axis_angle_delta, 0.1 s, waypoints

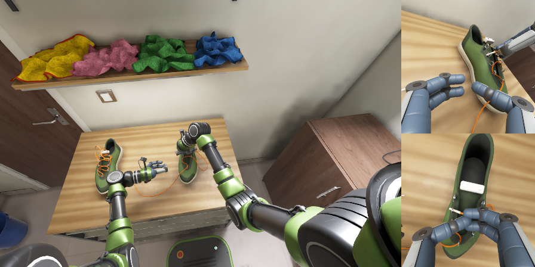R 579 -6 992, 24 -2 -97, 24 -97 7, 0, tips 0 -3 128, 12 1 130, -12 0 130. L 533 121 972, 58 -64 -50, -49 -77 41, 10, tips 0 14 129, 12 -13 131, -12 -13 131. Base. Camera 107 -10 1785, 59 -9 -80, -15 -99 0

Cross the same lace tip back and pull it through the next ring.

right position: 0.0 1.0 -0.4; rotation: -0.64 0.12 -0.76 7.3; thumb: 0.0 1.0 -0.7; index: 0.0 -0.9 -0.6; middle: 0.0 -0.9 -0.5
left position: 0.0 0.0 0.0; rotation: 0.11 0.94 -0.34 0.6; thumb: 0.0 0.0 0.0; index: 0.0 0.1 0.0; middle: 0.0 0.0 0.0
base: 0.1 0.0 0.0
